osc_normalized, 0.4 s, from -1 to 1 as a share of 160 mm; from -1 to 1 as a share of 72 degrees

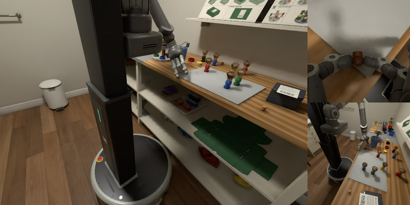R 449 7 884, 24 -48 -84, -82 -57 9, 20, tips 0 -24 157, 30 105 172, 0 19 160, -30 105 172. Base. Camera -310 -583 1226, 54 64 -55, 77 -63 3

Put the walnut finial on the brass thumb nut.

[0.002, 0.004, 0.083, 0.000, 0.000, 0.000, 0.93, 0.000, 0.000, 0.000, 0.000, -0.029, 0.014, 0.000, 0.000, 0.000, 0.000, 0.000, 0.000, 0.000, 0.000, 0.000]
